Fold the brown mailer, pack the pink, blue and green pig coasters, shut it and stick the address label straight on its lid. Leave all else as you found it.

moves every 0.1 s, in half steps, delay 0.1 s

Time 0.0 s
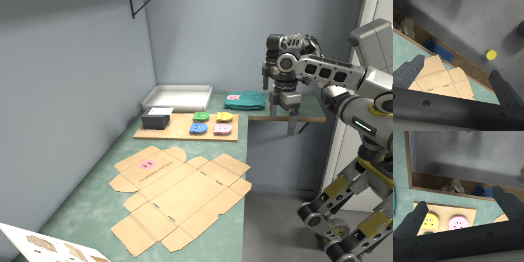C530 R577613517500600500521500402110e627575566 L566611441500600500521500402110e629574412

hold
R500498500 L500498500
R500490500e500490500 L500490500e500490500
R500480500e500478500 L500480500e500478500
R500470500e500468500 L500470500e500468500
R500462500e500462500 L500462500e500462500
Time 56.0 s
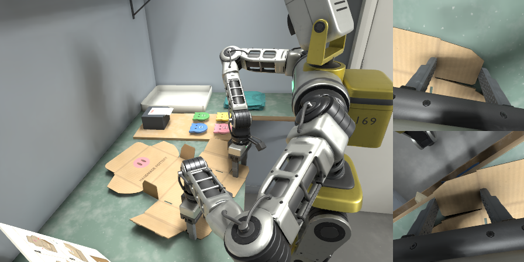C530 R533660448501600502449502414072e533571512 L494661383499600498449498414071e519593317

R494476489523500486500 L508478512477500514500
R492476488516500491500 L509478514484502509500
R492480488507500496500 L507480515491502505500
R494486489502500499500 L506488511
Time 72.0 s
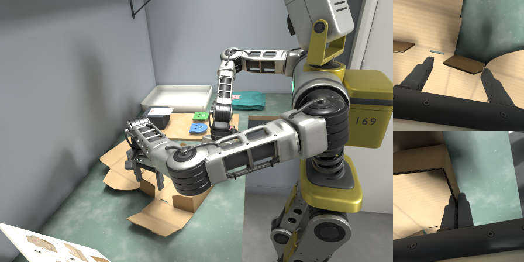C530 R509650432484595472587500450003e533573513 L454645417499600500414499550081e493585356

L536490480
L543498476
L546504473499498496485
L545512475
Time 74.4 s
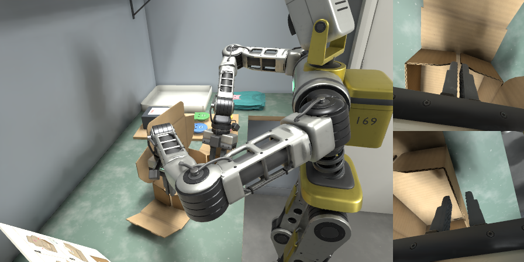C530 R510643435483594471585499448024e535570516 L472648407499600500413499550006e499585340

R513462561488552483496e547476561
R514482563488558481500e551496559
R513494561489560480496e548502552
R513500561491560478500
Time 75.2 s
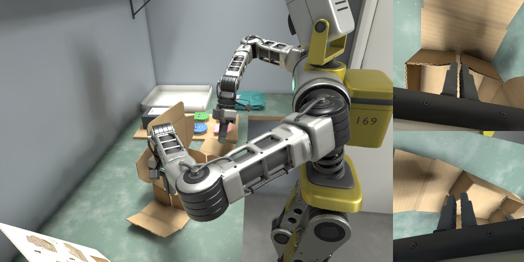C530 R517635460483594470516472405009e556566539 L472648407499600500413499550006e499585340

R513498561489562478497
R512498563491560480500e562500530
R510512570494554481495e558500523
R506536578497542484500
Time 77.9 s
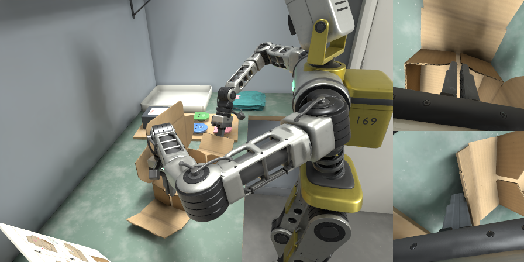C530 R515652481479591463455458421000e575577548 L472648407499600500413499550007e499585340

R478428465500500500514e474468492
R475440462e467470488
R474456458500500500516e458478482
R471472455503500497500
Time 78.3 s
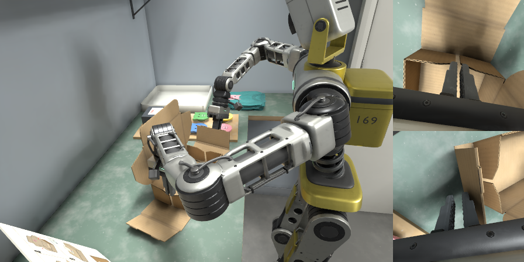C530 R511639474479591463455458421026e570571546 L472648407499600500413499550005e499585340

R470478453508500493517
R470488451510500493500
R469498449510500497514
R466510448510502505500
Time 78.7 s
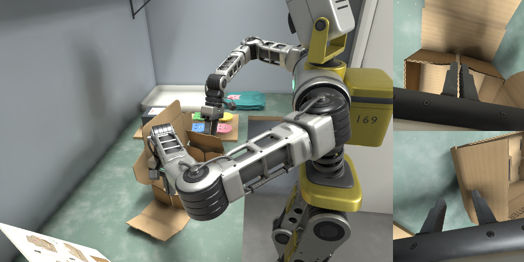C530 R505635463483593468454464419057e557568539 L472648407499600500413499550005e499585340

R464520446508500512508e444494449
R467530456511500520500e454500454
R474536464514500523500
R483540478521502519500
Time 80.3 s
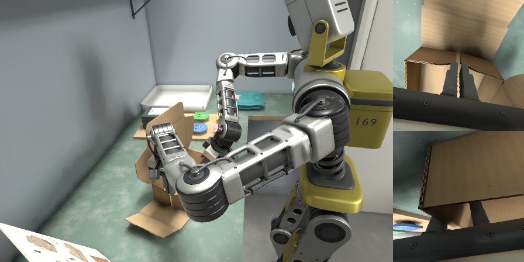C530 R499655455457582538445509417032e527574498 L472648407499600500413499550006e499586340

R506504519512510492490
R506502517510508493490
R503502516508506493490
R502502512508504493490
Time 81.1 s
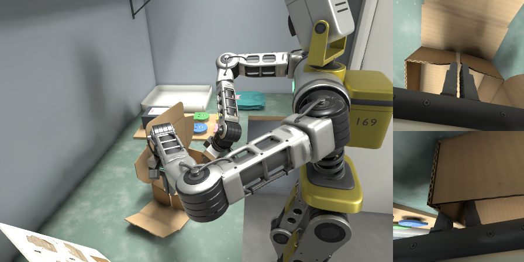C530 R500654457459582541443513419017e527574497 L472648407499600501413498550006e499586340

R500534506501502497500
R500540506
R500542506503504495500
R500540506504504494500e498516486
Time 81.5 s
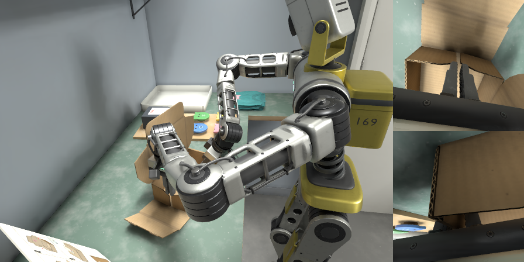C530 R500657457458582538445510417017e527575498 L472647407498600501413498550006e499586340

R500538506
R500538506505504496500
R498540507506504498510
R499538509504502501506
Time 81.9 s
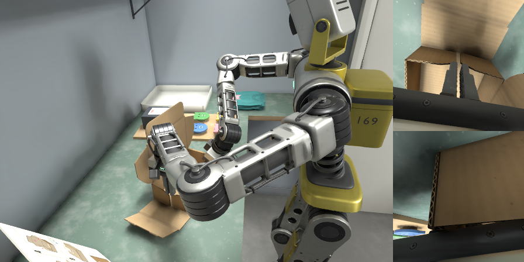C530 R500659457459584536445509417019e527576499 L472648407498600501413498550006e499585340

R499536511503500503500
hold
hold
hold
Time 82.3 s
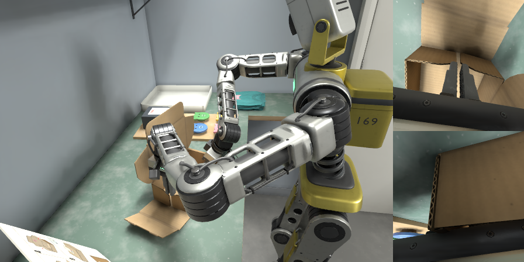C530 R501659456460585534446508417023e528576500 L472648407498600501413498550006e499585340

R498530513
R495514512505498509500
R495496510502496512494
R492492507496492514500
R492498502492490513500
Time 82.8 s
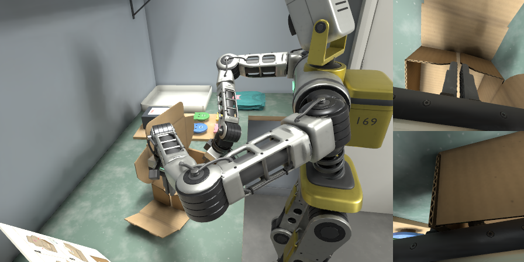C530 R500658457459585533446507416021e528575501 L472648407499600501413498550006e499585340

R493498498493492511500
R495500497497496505500
hold
R498502501
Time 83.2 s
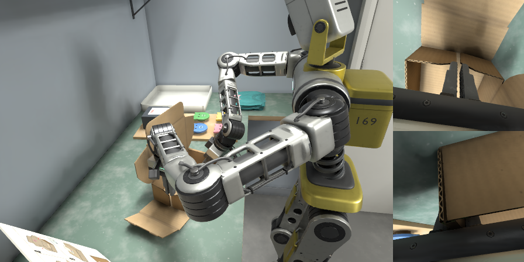C530 R499658457452583527450499413017e529575504 L472648407499600500413499550006e499585340

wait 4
R500504500
hold
hold
R499508503500500500490 L501500497
R499510503 L503480495499498496494
R501512504 L513452483501486496500
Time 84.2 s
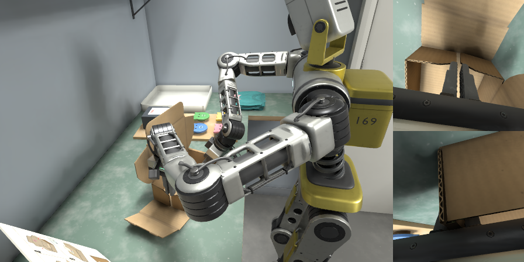C530 R499658456452583527451499413010e529575504 L472647407499600500413499550006e499585340

L523436467502472493500
R501512502500500500497 L514454460505454488500
L495480459505440484500e519488467
L483494461505434484500e515488474
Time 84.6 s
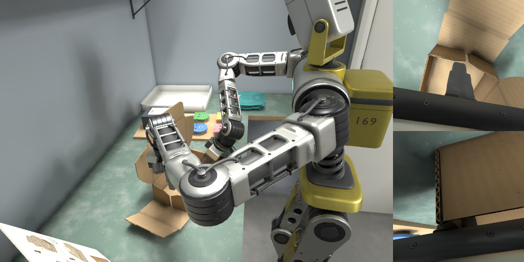C530 R499658457452583527450499413009e529575504 L475637401504600502405503532000e501581334

L480496462503432484500e515494476
L481496462503432482500
L481496462505434482500
L480494462505434484500
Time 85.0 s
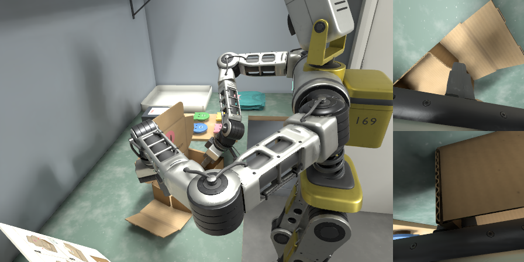C530 R499658457452583527450499413009e529575504 L472635393514599510403515483000e505580328

L480494462505432484500
L480496462503432484500
L475502462503434484500
L463520457502440487500
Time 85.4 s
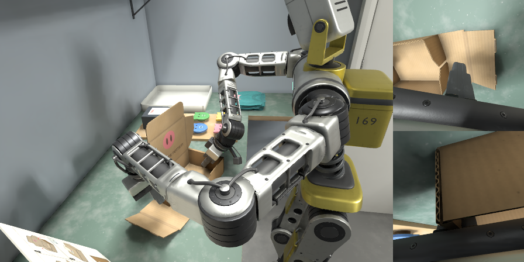C530 R499658457452583527450499413009e529575504 L467634385518596521425527440000e509580323

L449542451498452492500
L440564450494472500500
L440574456492490502500e483516524
L462550474495498504500
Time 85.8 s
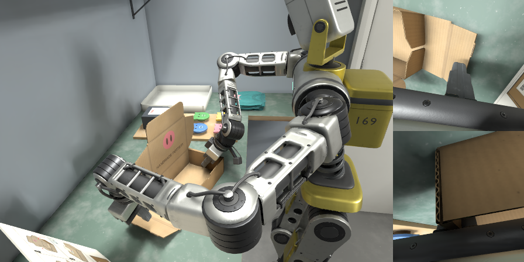C530 R499658457452583527450499413009e529575504 L457642375515595526452530418000e510582322

L485518492
hold
hold
hold
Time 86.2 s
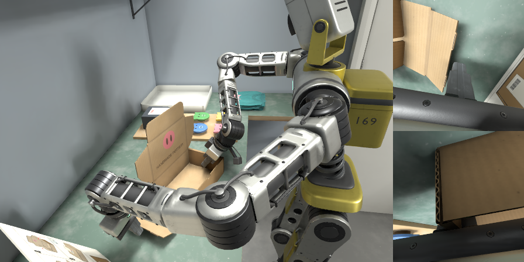C530 R499658457452583527450499413009e529575504 L453648371513596525453528416000e508583325

hold
L501546502
L502584506
L511570520508500493500
L518522536518500490500
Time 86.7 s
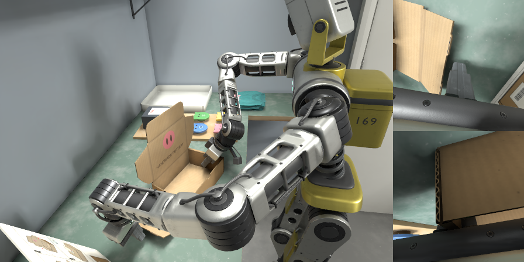C530 R499658457452583527450499413009e529575504 L453657372514596524452528417000e508587326

L522484543520500489500
L522464541514500491500
L518452536509500495500
L516446531
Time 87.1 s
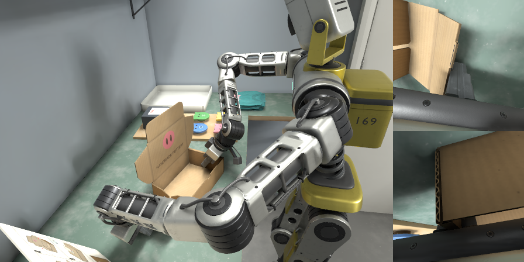C530 R499658457452583527450499413009e529575504 L457656380520591535455541421000e508589327

L516436531e501472489
L517428534500500500514
L520438538
L522454541500500500515
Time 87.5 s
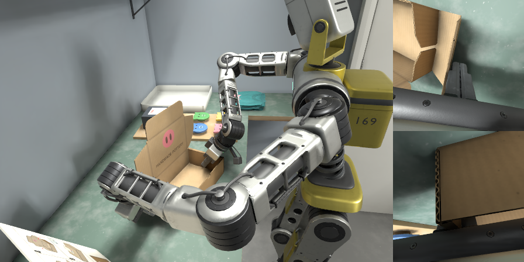C530 R499658457451583527450499413009e529575504 L461643386521591537455542421013e508584325

L523470545494500502500
L524478549491500505516
L527488550491500505500
L527498550493500504514
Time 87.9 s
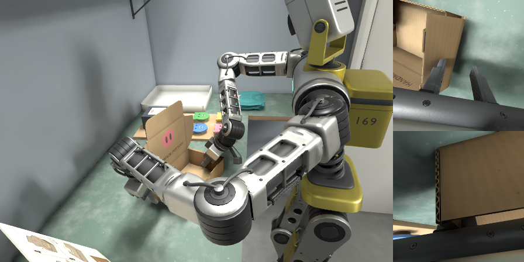C530 R499658457451583527450499413009e529575504 L467635396519592533454538420044e507582326

L528510554499500509500
L527520558506500513508
L522530550510500518500
L514536537512500524500
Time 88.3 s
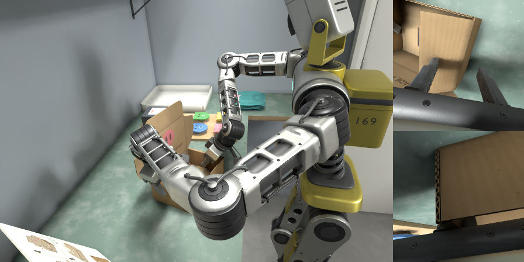C530 R499658457452583527450499413009e529575504 L473637407512594532452534419065e505583329

L508538525505498530500
L502536514498496532500e508504491
L500540506495496535500
L498544501495494535487
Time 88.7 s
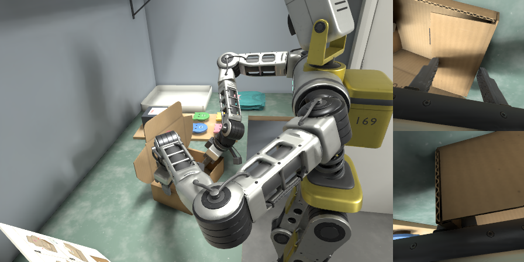C530 R499658457452583527450499413009e529575504 L475644413492593536447527420066e507586327

L496546493491492532500
L498542492491490530487
L494538489491488530500
L497534490490488528490
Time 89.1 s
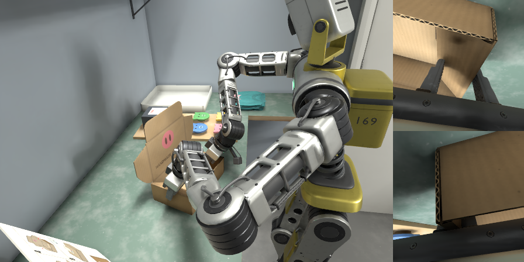C530 R499658457452583527450499413009e529575504 L474651411465589529447507415045e508589326

L493526485489486525500
L496520489489486518490
L494512487487486513500
L496508489485488507490
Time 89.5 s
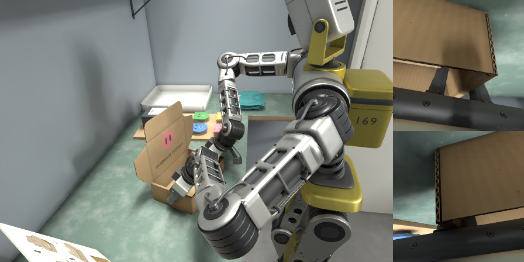C530 R500658457452583527450500413009e529575504 L472654409447582520455492411031e509594328

L496506487487490504490
R498510501500500500500 L491504486489490504490
L491504486489492504490
L490502489489492504490
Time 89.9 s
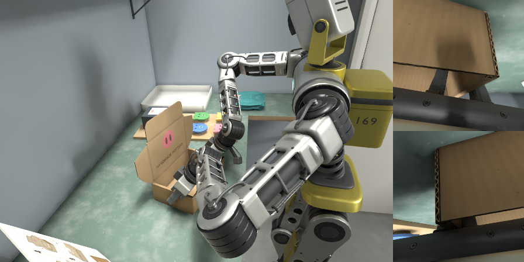C530 R500658457452583527451500413009e529575504 L472654408444581516458489410030e509594329

L492504488486492502490
L493508490488492502490
L493514492490494501490
L494520494492496501490
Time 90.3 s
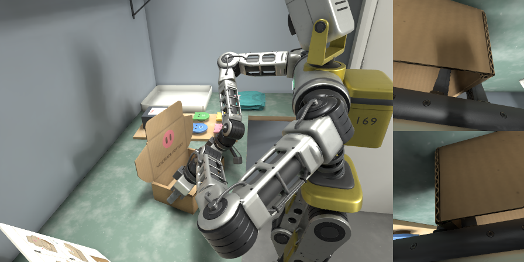C530 R500658457452583527451499413009e529575504 L472654407444581516458488410023e509594328

L494526494492496501500
L496532495493496498500
L497542497
L497548497e491514518
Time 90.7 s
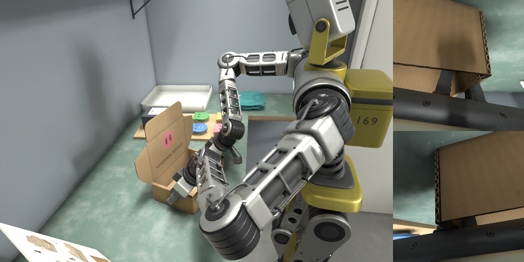C530 R500658457452583527451500413009e529575504 L472654407444581517457489410019e509594327

L499548496493496498490
L499544498
L499542498
L499542498496494499506
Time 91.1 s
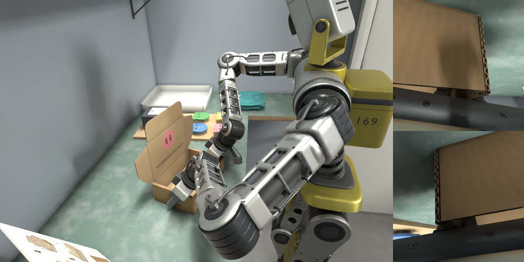C530 R500658457452583527451500413009e529575504 L471658407445582518456490411017e509594328

L499542496497496499500
L498540494498498501500
L496538495499498503500
hold
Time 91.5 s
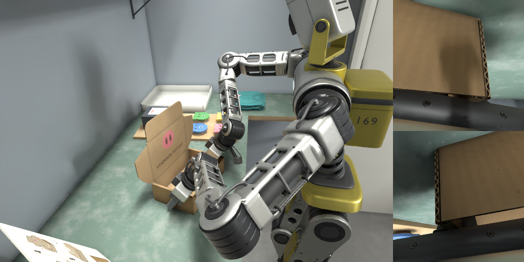C530 R500658457452583527451500413009e529575504 L471659407447583518455491411023e509594328

L494536496
L494532496
L495514497504498505500
L496498499507502502494
